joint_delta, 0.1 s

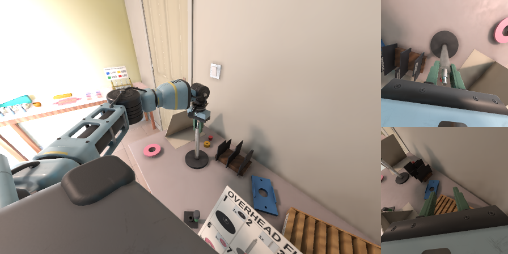R joints 33 54 -4 123 -110 68 0, 492 -295 323, 68 48 -56, 58 -82 0, 42. L joints 106 40 -98 64 -85 87 -160, 587 345 244, 0 0 -100, 6 100 0, 26. Torso joints 499. Base. Head 36 35. Camera 110 51 652, 66 48 -58, 58 -81 0

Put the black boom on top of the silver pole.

L499500500501500499521510 B500500500
